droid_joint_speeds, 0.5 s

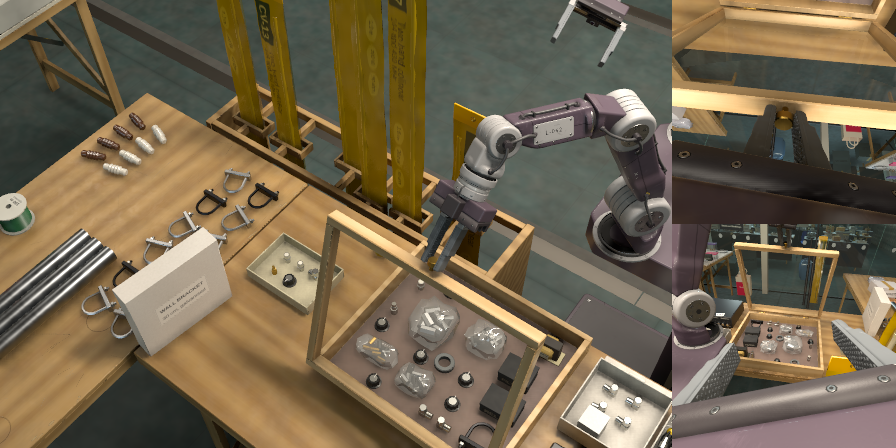R joints 22 14 102 62 106 39, 354 -66 510, -10 95 -29, 95 18 27, 110. L joints 54 12 77 -21 58 32, 278 629 509, 7 63 -77, -99 16 4, 22. Torso joints 692. Camera -222 1411 1763, 44 -46 -77, -78 -63 -7

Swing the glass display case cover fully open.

[0.00, 0.00, 0.00, 0.00, 0.00, 0.00, 0.00, 0.27, 0.47, -0.49, -0.01, -0.50, -0.14, 1.00, 0.000]
